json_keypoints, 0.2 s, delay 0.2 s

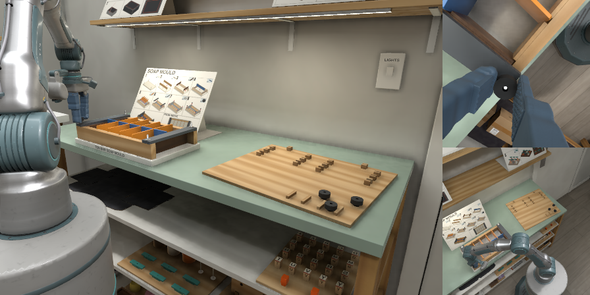R 487 307 100, 0 0 -100, -99 -15 0, 25. Base. Camera -398 -600 359, 89 34 -30, 35 -93 1
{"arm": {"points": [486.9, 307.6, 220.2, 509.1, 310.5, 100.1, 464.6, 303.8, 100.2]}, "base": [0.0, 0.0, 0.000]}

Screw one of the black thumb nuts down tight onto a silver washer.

{"arm": {"points": [489.3, 318.2, 220.7, 496.5, 311.9, 100.6, 482.1, 325.8, 100.7]}, "base": [0.0, 0.1, 0.000]}
